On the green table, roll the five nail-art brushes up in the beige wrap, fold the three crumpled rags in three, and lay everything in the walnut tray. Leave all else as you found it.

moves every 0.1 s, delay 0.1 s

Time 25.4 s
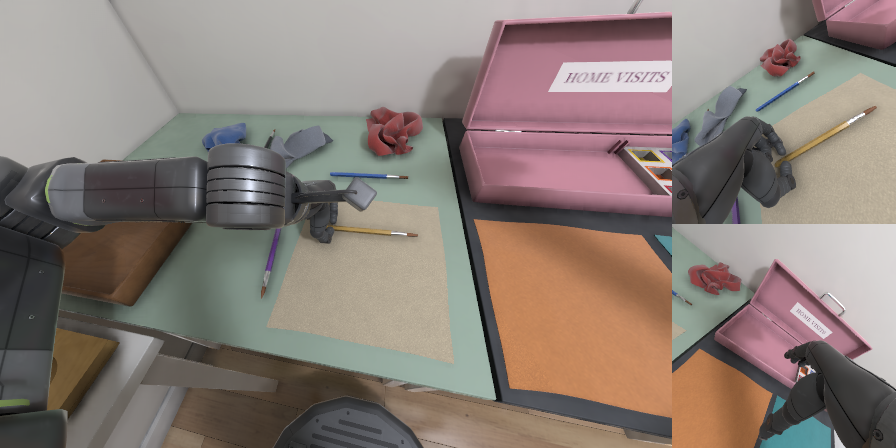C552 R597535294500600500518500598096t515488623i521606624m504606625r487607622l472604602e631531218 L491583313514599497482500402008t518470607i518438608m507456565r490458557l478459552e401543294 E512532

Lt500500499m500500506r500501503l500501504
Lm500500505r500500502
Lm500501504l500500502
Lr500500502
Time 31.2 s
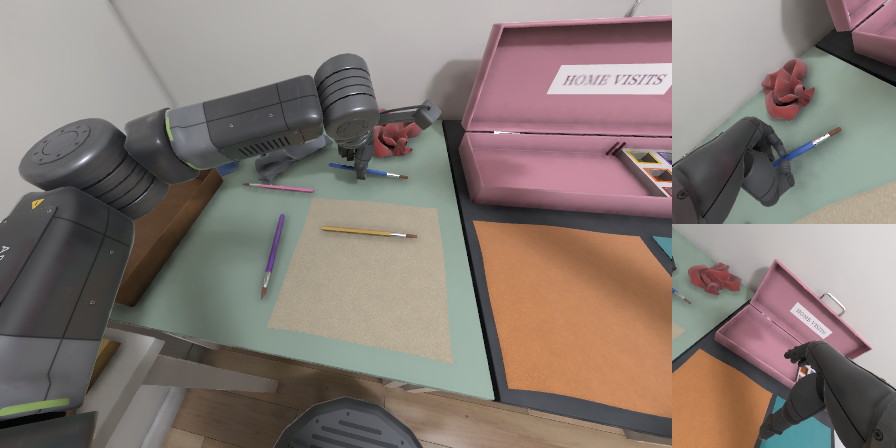C552 R596536295500600500518500598096t515488623i521606624m504606625r487607622l472604602e631531218 L508578346500600500485500401000t518464606i519445608m507456568r490458560l478459555e426537303 E512532

L495491464t501492496i502508495m500499498r500500498e492493497
L495494462e492494497
L495498462499501500500t501491495i502509494m500500498r500499498l500500499
L496500463
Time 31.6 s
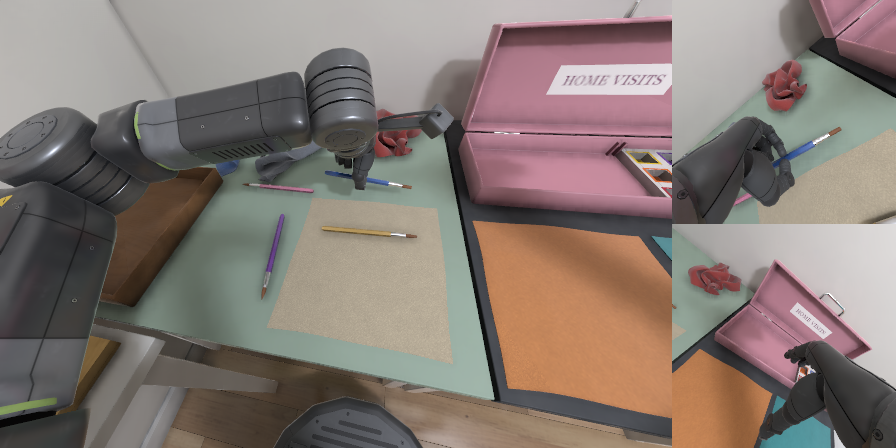C552 R596536295500600500518500598096t515488623i521606624m504606625r487607622l472604602e631531218 L507575334500600501484501401000t518464606i519445608m507455566r490458558l478459553e423535303 E512532

L496501463t501489495i501511494m500500498l500499498
L496503463500501500500
L496506463
L496511467t501489494i499511493m500499499r499500499e501502501
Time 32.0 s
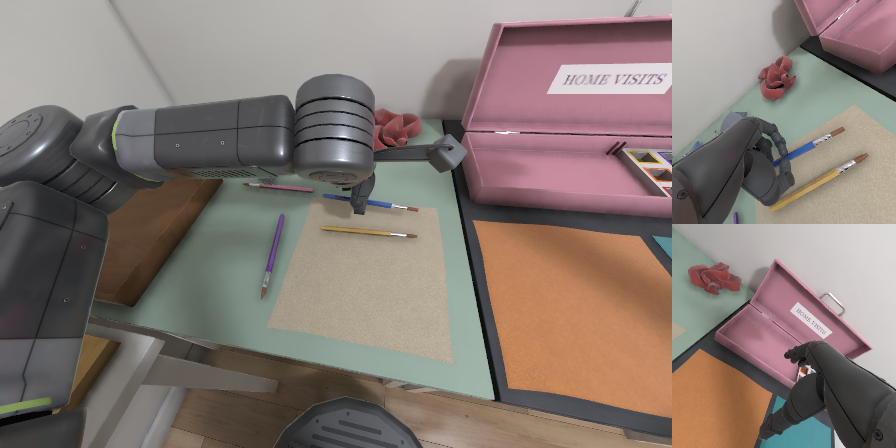C552 R597536295500600500518500598096t515488623i521606624m504606625r487607622l472604602e631531218 L505576318500600501482501402000t518463607i522445608m507456564r490457557l478458551e422534302 E512532

L496515472499501500500e502503501
L497512482
hold
hold
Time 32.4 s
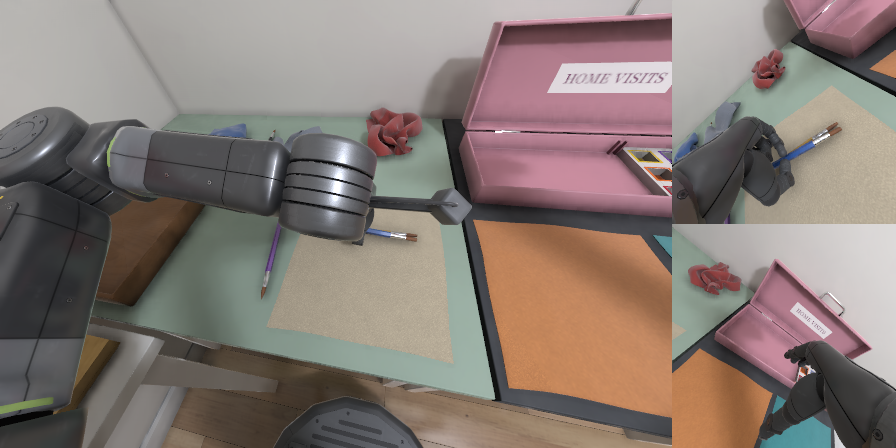C552 R596536294500600500518500598096t515488623i521606624m504606625r487607622l472604602e631531218 L504580308500600500481500402000t518464607i519445608m507455563r489457556l478458551e422535302 E512532

hold
hold
L500502500500499500500
L500504500500497500500
L499504499
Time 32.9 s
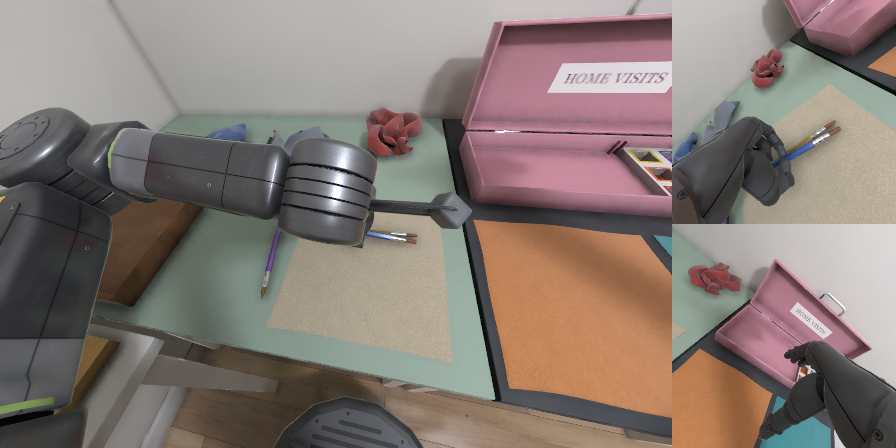C552 R596536294500600500518500598096t515488623i521606624m504606625r487607622l472604602e631531218 L504581308500600500482500402000t518464607i519445608m507455563r489457556l478458551e422535302 E512532

hold
L499500499
hold
hold
hold
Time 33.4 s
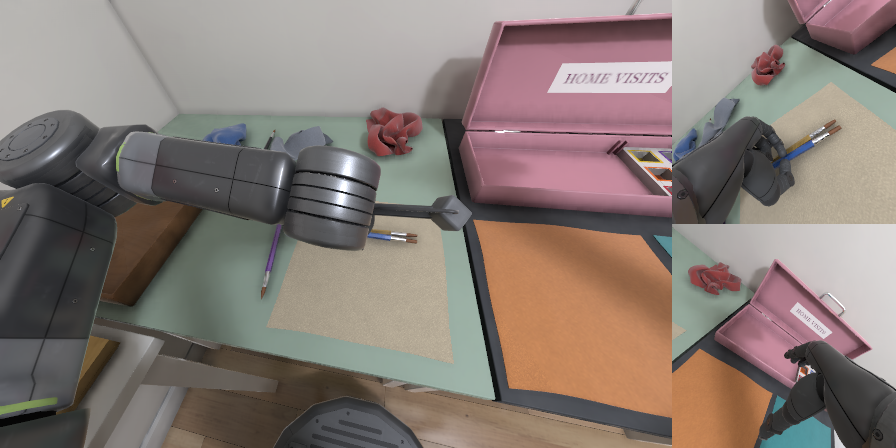C552 R596536294500600500518500598096t515488623i521606624m504606625r487607622l472604602e631531218 L504582308500600500484500401000t518464607i519445608m507455563r489457556l478458551e423536303 E512532

Lt501492496i501508495
Lt500497499i500503499
Lt500501500i500499500
hold
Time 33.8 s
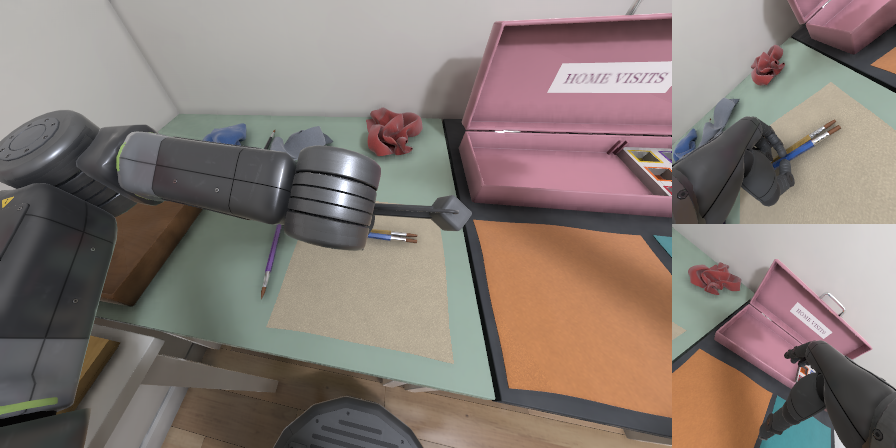C552 R596536294500600500518500598096t515488623i521606624m504606625r487607622l472604602e631531218 L504582308500600500484500401000t518464607i519445609m507455563r489457556l478458551e423536303 E512532

Lt500502500i500498500
Lt500503500i500497500
Lt500506501i499493499m500501502r500501501l500501501
Lt500506500i499492499m500501505r500501504l500500503
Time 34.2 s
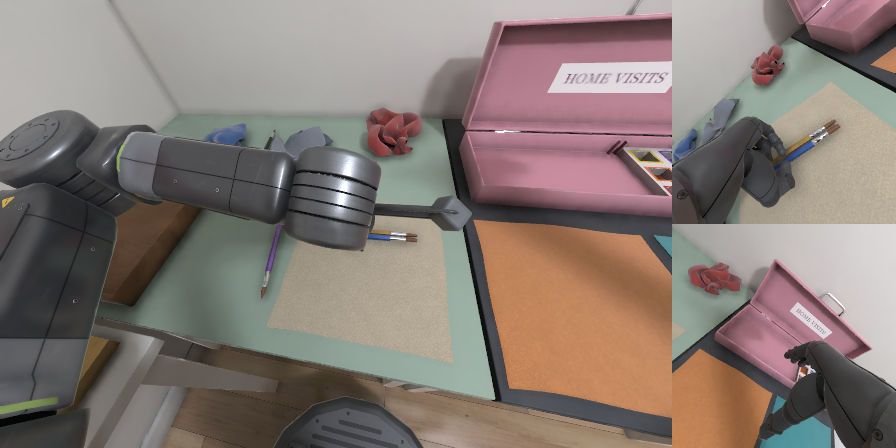C552 R596536294500600500518500598096t515488623i521606624m504606625r487607622l472604602e631531218 L504582308500600500484500401003t518466607i519442609m507455563r489457556l478458551e423536303 E512532

Lt500503499m499500506l501502505
Li500498500m499500506r501503504l501501503
Lm500500505r500501505l501502504
Lm500501505r500501505l501501504
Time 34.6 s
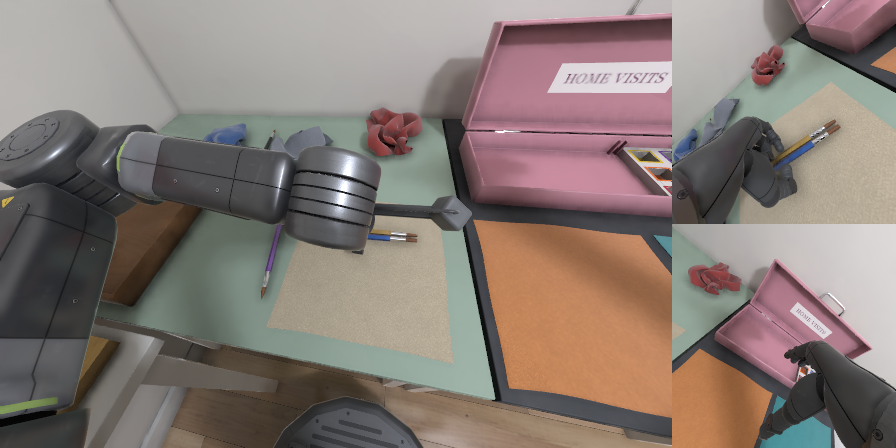C552 R596536294500600500518500598096t515488623i521606624m504606625r487607622l472604602e631531218 L504582308500600500484500401010t518471606i518435608m506455570r490460561l478460555e423536303 E512532

Ll501501503
Ll500500502
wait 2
L493487504
L485475510500501500500
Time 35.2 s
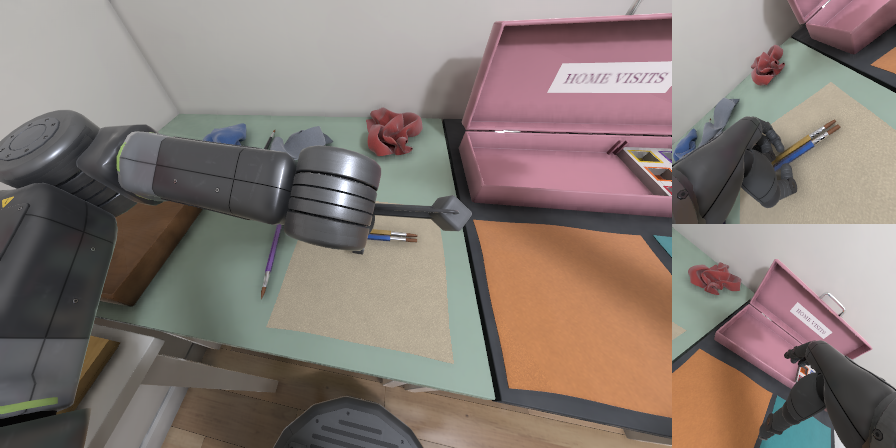C552 R596536294500600500518500598096t515488623i521606624m504606625r487607622l472604602e631531218 L504582308500600500484500401010t518470606i518436608m506456574r490460566l478461560e422535302 E512532

L477472517
L473478520500501500500
L470485523500501500500
L469489524
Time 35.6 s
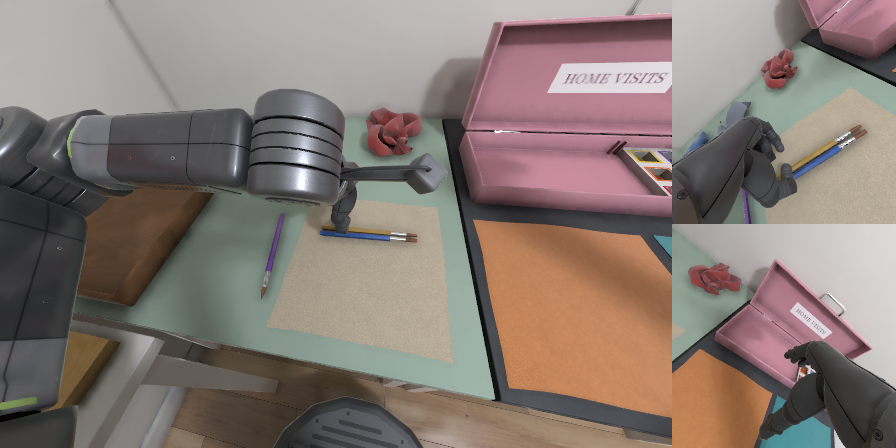C552 R596536294500600500518500598096t515488623i521606624m504606625r487607622l472604602e631531218 L496573315500600500483500401010t518470606i518436608m506456574r490460566l478461560e411533298 E512532

L469492524500501500500e469503486
L469494524e470502485
L468495525501501500500
L467497525501501500500
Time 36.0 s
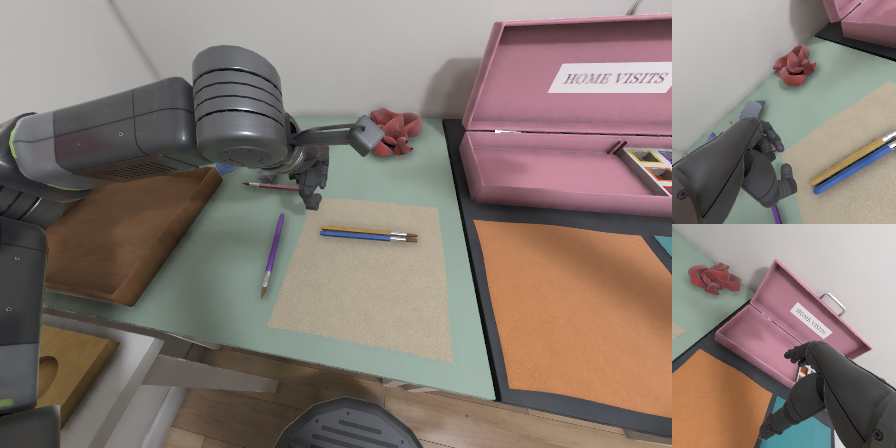C552 R597536295500600500518500598096t515488623i521606624m504606625r487607622l472604602e631531218 L485570324500600499482499402010t518470606i518436608m506456574r490460566l478461560e402534294 E512532

L468500525
L468502524500501500500
L469505524500501500500
L470508523
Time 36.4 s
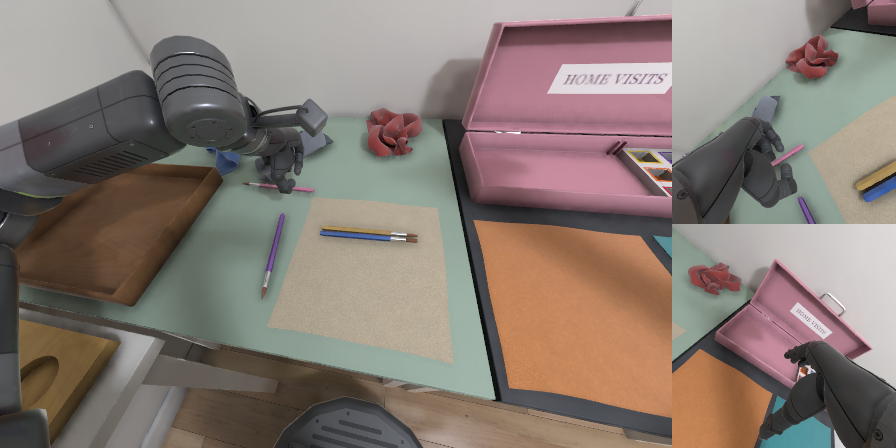C552 R597536295500600500518500598096t515488623i521606624m504606625r487607622l472604602e631531218 L471571335500600500480500402010t518470606i518436608m506456574r490460566l478461560e391538287 E512532

L473516521500501500500
L478520517
L487516509501501500500
L495506503
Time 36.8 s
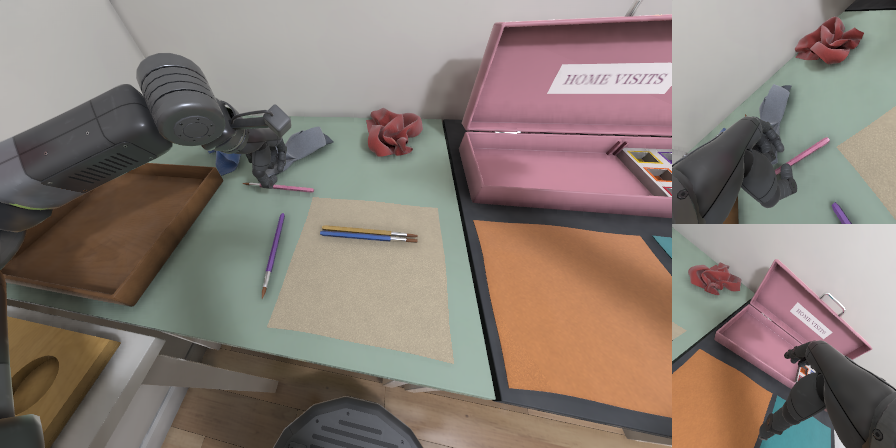C552 R597536295500600500518500598096t515488623i521606624m504606625r487607622l472604602e631531218 L463576342500600499479499402010t518470606i518436608m506456574r490460566l478461560e387542284 E512532

hold
hold
hold
hold
hold
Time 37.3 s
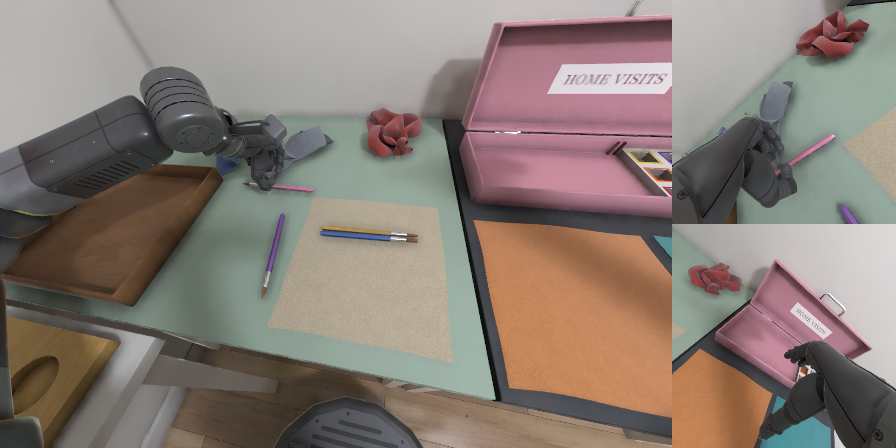C552 R597536295500600500518500598096t515488623i521606624m504606625r487607622l472604602e631531218 L461578343500600500478500402010t518470606i518436608m506456574r490460566l478461560e386543283 E512532

L501499499
hold
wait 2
L499506499
L499513499e499502499
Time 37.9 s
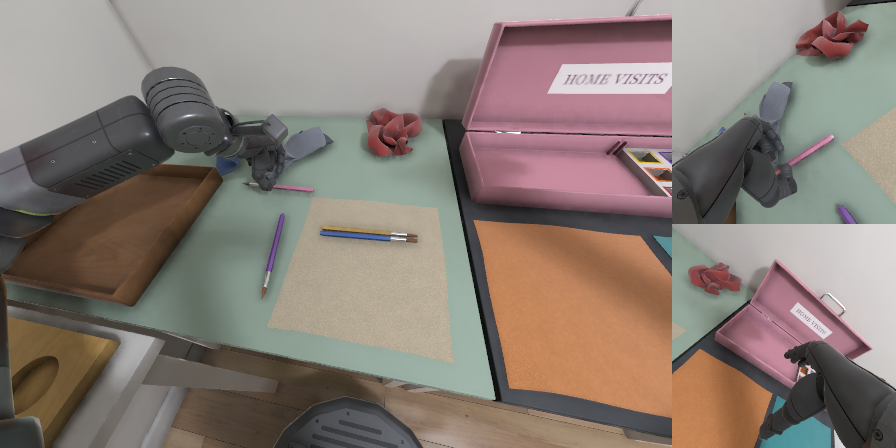C552 R597536295500600500518500598096t515488623i521606624m504606625r487607622l472604602e631531218 L462578343500600500478500402010t518470606i518436608m506456574r490460566l478461560e386543283 E512532

L500518499
L500516499
L500511499
L499504499
